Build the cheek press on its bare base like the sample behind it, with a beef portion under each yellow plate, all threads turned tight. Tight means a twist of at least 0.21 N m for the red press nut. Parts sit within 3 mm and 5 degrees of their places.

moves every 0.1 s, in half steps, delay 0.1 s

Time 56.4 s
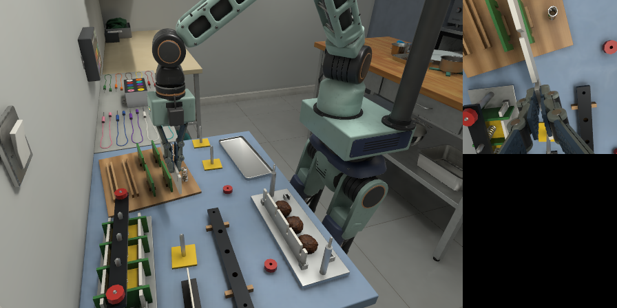C532 R467605409494600498592506538005e545492430

R597486466
R597486466502502498500
R597484466502502498500
R597484466501502496500
R599484467501502496500
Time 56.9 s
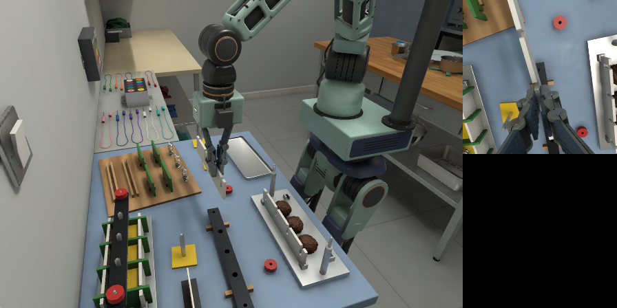C532 R497601398496600499593504536005e565481435

R599486467
R602486465500502498500
R600486465500504498500
R597486466
R597490466503502496500
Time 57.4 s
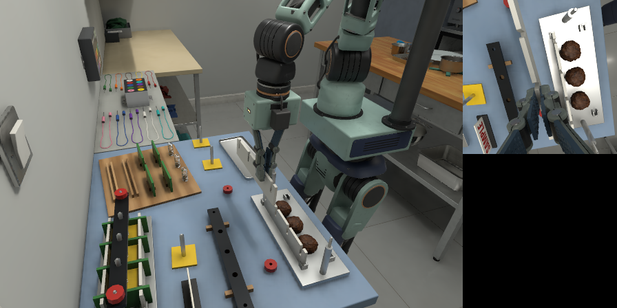C532 R522597390497600499594503533005e575477441

R597506468
R591526467500502498500
R580552471e528512466
R563574479500502498500
R537582486
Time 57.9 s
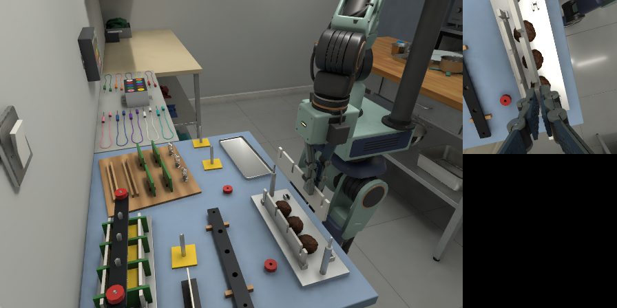C532 R549604381498600501595502532005e584478436

R515578495
R504564499
R500548500
R500528500
R500514502
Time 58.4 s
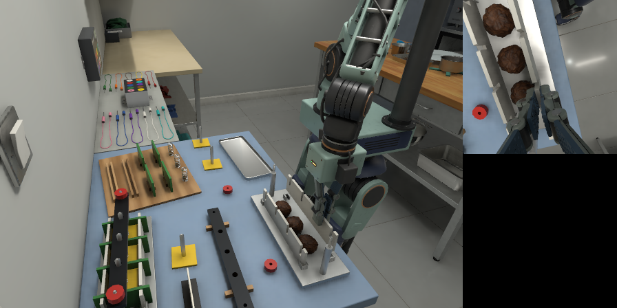C532 R552621379499600501595501531005e584484426

hold
R500500500
hold
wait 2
R502502498498500500500
R504502499
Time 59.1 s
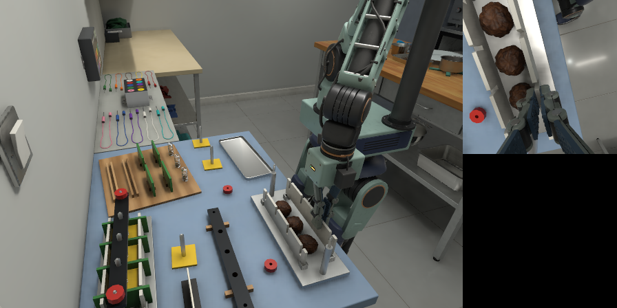C532 R552623379499600500595501531005e584484425

R502504498496500499500
R500506498
R498506500498498498500
R498504502498496498500
R498504502
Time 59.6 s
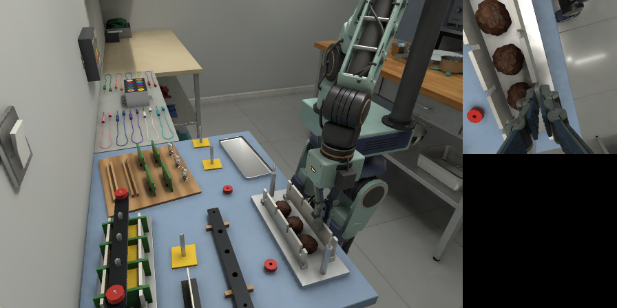C532 R553624379500600499595501532005e583485425

R497502504
R499504504
R499504506500502502500
R499506504
hold
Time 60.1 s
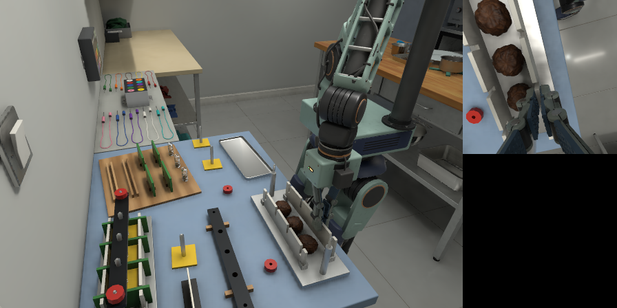C532 R552625380500600497595501532005e581484425

R496506499504502501500
R494506499502504500500
R494506499502504500500
R498506500
R500506500504500503500
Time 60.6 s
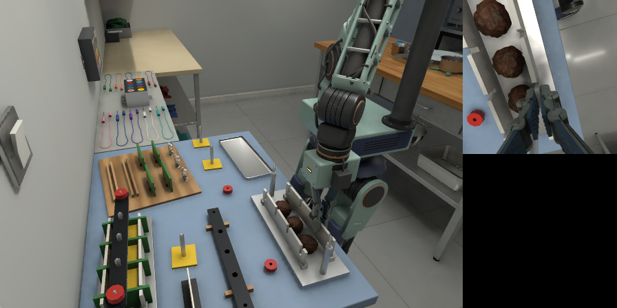C532 R552625380501600497595500530005e581485424

R502508498504498503500
R502510498
R502510498502500500500
R500508498502500500500
hold
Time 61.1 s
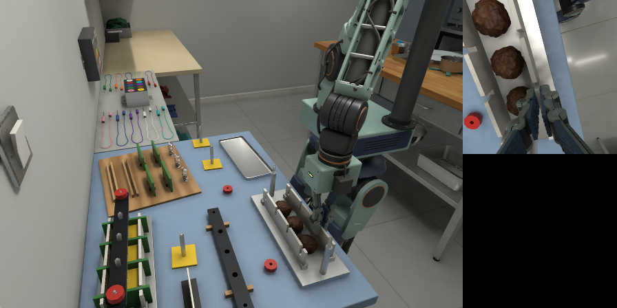C532 R552628379499600500595501531005e582487421

hold
R500500500
hold
hold
hold
R500500500500500500512
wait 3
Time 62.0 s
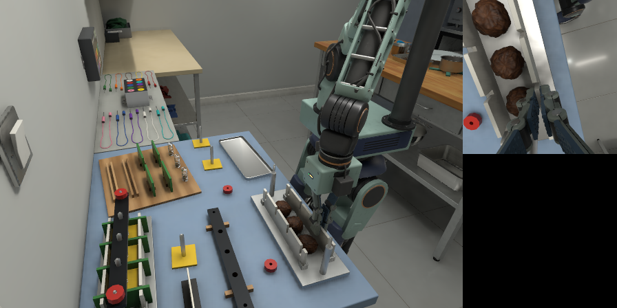C532 R552628380499600500595501531005e582487422

hold
hold
hold
hold
R500482498500500500508
R498462500
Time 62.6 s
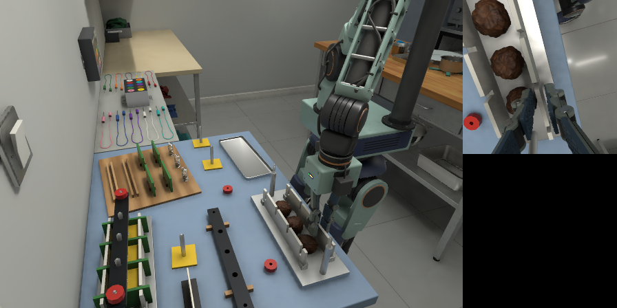C532 R552628380499600500595501531018e582487422

R480452511
R457452525500498500500
R432470541
R414490550500498500500
R407500553
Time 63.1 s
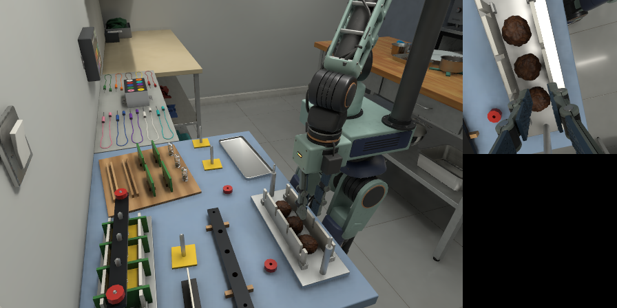C532 R543617384499600500595501532026e580481430

R405502554502496500500
R405502556
R403502556
R405500552500498500500
R405500554500496500500
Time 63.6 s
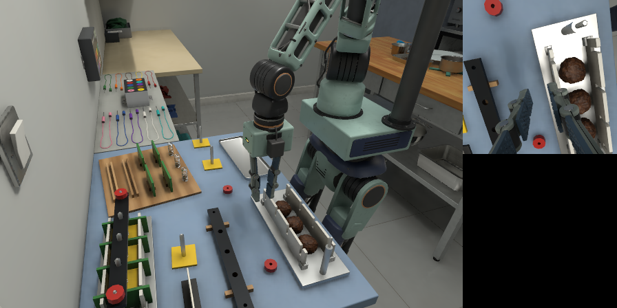C532 R517617399500600500594500534026e567482432

R405502554500496502500
R405502554
R407500553500498502500
R405500554502496500500
R405502554
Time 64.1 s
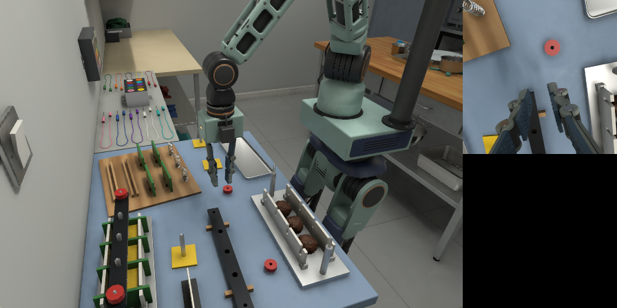C532 R492617414499600500593501537026e551486434

R405502552500498502500
R405500554500498502500
R407502553500496502500
R412504549
R423504543
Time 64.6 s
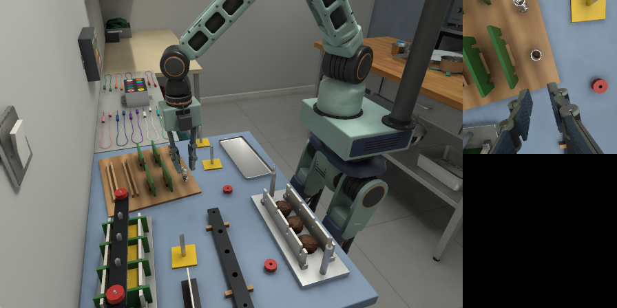C532 R466618429500600500592500540026e535494437

R446510531500498502500
R466518518
R484518507
R495512503
hold
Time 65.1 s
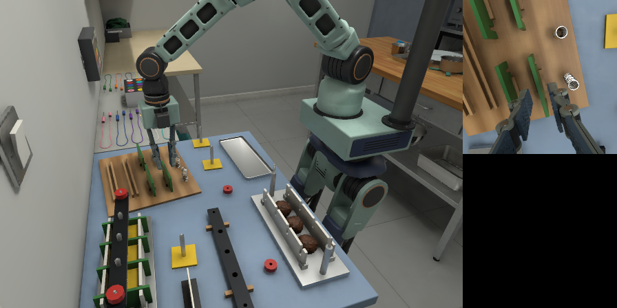C532 R452621436499600500591501541026e525501439

hold
hold
hold
R500514502
R497526504500498500500
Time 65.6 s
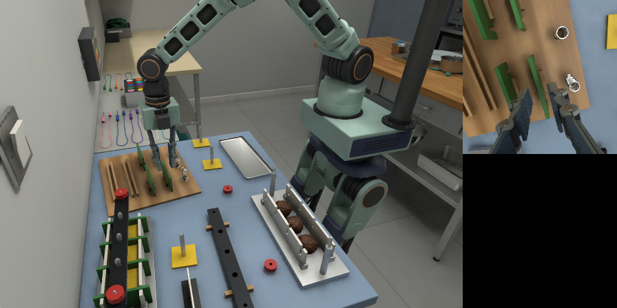C532 R452623437499600500591501541026e524501439

R499532504
R500526502
R500516500
R500508500
hold
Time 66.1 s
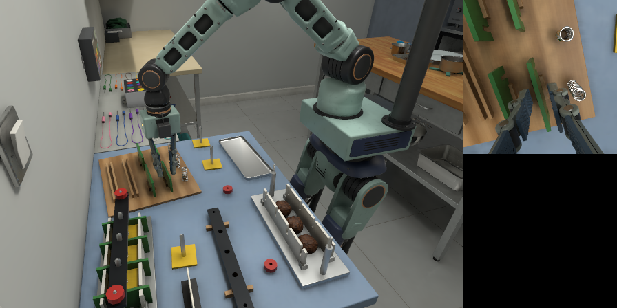C532 R452628437499600500591501542026e522504439

hold
R500500500500500500474
hold
hold
hold
hold
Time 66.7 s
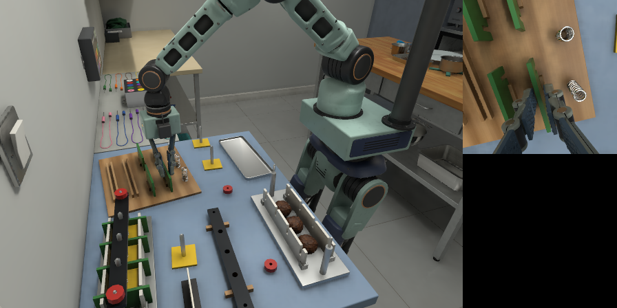C532 R452629437499600500591501542005e522504439

hold
hold
hold
R500484500
R500468498500498500500
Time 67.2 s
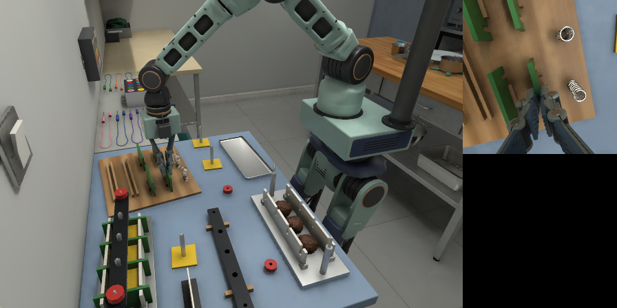C532 R452628437499600500591501542004e522504439

R509450495500496500500
R522446490500490500500
R544454479500478500500
R566468469502468498500
R576476463502462498500
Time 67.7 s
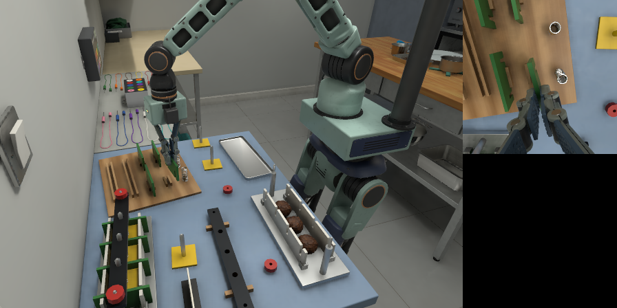C532 R459616434498600500585502552004e530496441

R576482463500462498500
R575488467500464498500
R575490467500464498500
R578492463500462498500
R576494463500462500500
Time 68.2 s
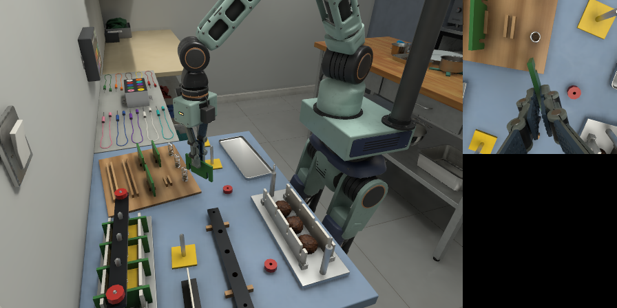C532 R482612423498600500558501581004e546484443

R576494463500462500500
R575494465500464498500
R575494465500464498500
R575494465500462498500
R575494465500462498500
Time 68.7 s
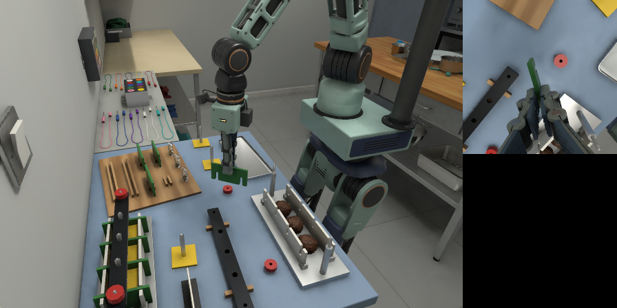C532 R503610413498600500526501597004e558478446

R576494463500464498500
R575494465500464500500
R576494463498462500500
R575494465500462498500
R575496465500464498500
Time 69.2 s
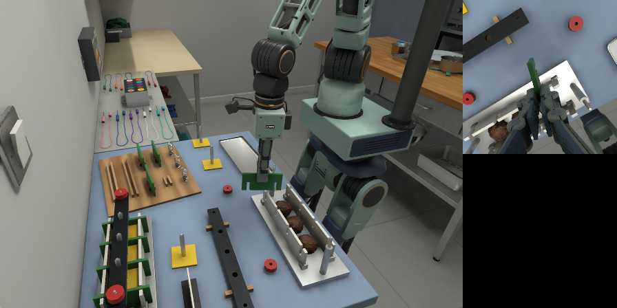C532 R524609403498600500491500600004e566475448

R569498465500466498500
R560502470500470498500
R538516482500482498500
R517530493498492500500
R505526497
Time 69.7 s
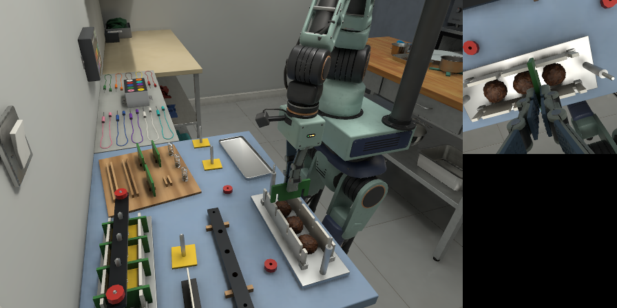C532 R537611397499600500470500595004e569475447

R500514500
hold
hold
hold
R500510498
R500520498502500500500
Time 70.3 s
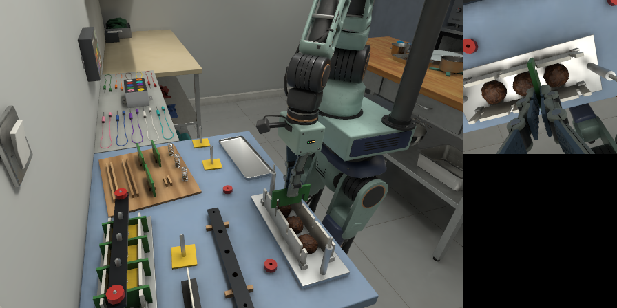C532 R537614397499600499469501595004e567476444

R500526500
R500528500
R500526500
R500526500
R500528500
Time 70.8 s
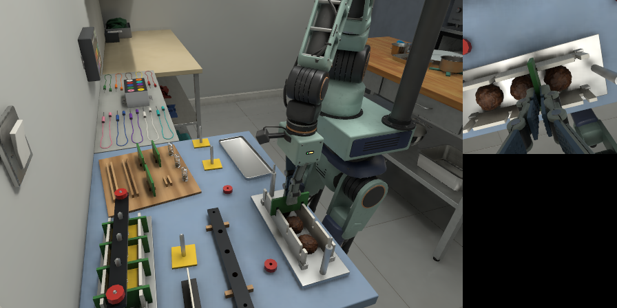C532 R537621396498600500469500595004e565479438

R500526500
R500522500
R500518500
R500512500
R500506500
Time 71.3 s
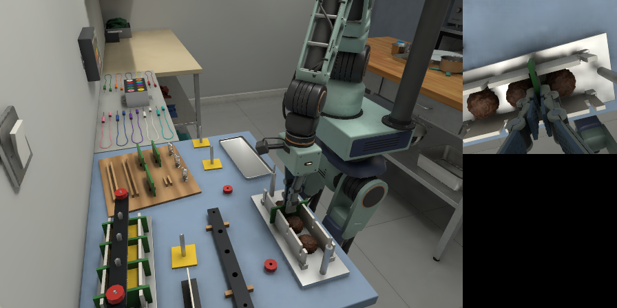C532 R537627396498600500469500595004e562482434

hold
hold
R500500500
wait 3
R500500500500500500510
R500500500500500500508
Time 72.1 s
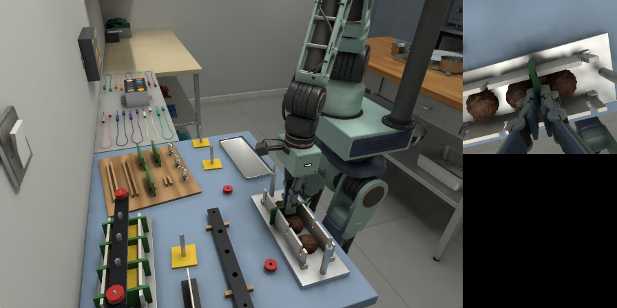C532 R537627396499600500469500595004e562482434

hold
hold
hold
hold
R500482500500500500512
R498464502
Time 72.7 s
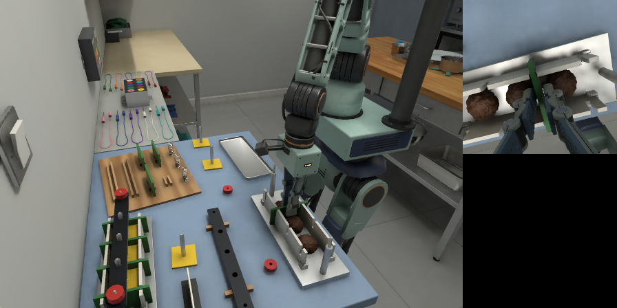C532 R537627396499600500469500595014e562482434

R482452509500506500500
R463454516500516500500
R441472522500526500500
R424490527500534500500
R418500530500536500500
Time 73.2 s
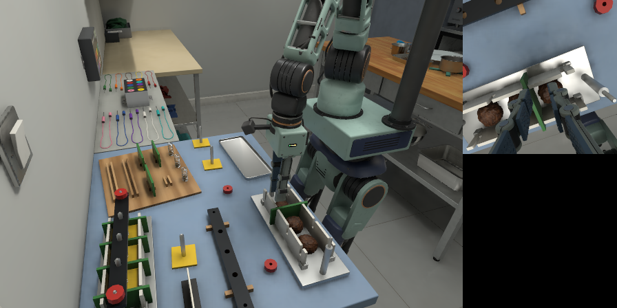C532 R527617400498600499483500599026e564478442

R415502532500536500500
R418502530500536500500
R416502530500538500500
R416500530500538500500
R418500530500536502500
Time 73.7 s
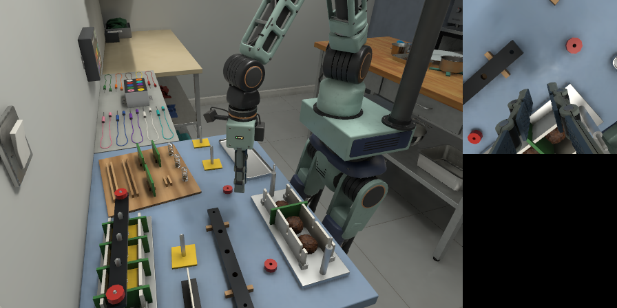C532 R504617409499600500518500598026e554481441

R417502532500536502500
R417502532500536502500
R418500530502536500500
R418500530502536500500
R418502530500536502500
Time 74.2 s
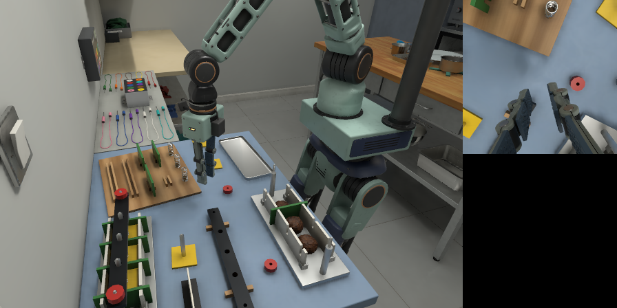C532 R481617417500600501550500586026e543487440

R417502532500536502500
R417500532500536502500
R418502528500536502500
R418502530500536502500
R418502530500536500500
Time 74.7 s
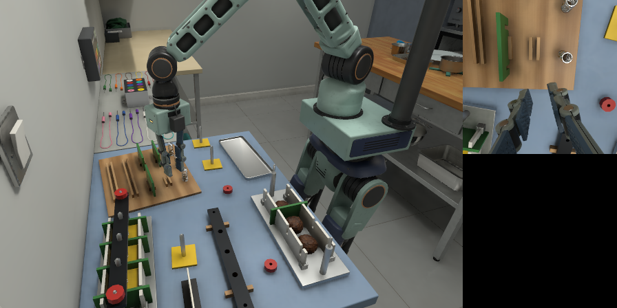C532 R459618426499600501577500564026e531496438

R424502527500534500500
R435506523500528502500
R454512516500520502500
R474518512500512502500
R487516504
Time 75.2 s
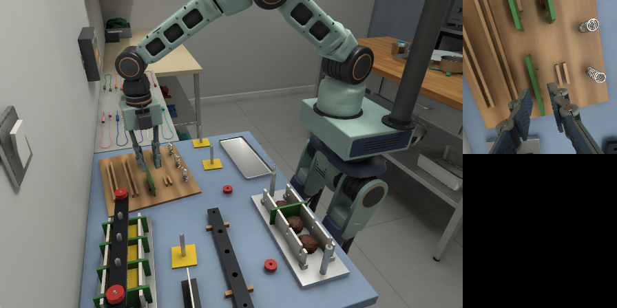C532 R442620432500600501591500542026e519507439

R496512501
hold
hold
hold
R500512498
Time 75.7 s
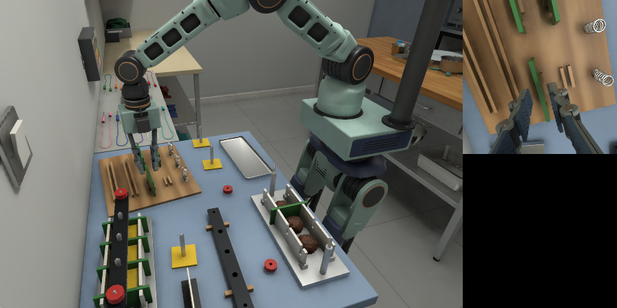C532 R441622432499600500591501541026e518509439

R500526498500498500500
R500530498
R500524500
R500516500
R500508500
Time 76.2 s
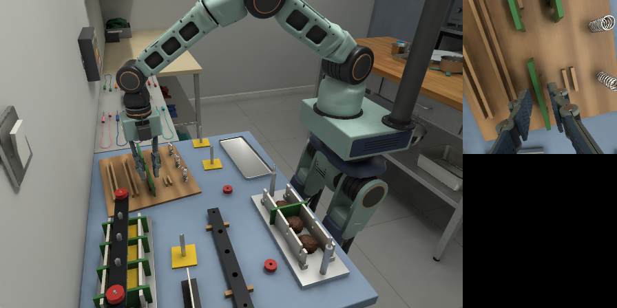C532 R441628432499600500591500542026e516512438

hold
hold
R500500500500500500474
hold
hold
hold
